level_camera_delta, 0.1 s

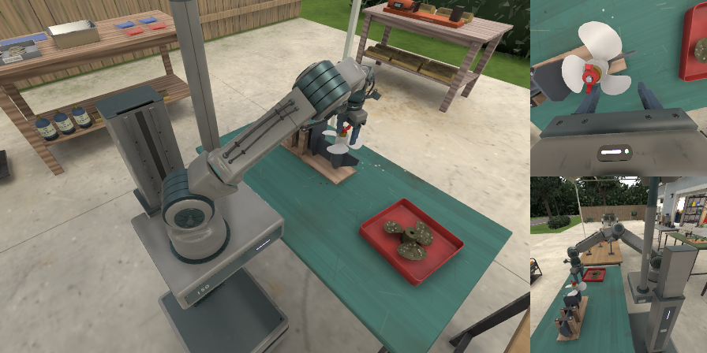R 288 601 807, 1 100 0, 42 -1 -91, 70. Base. Camera 1590, -1 71 71, 100 1 0

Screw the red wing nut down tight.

R500500524500492500501 B500500500
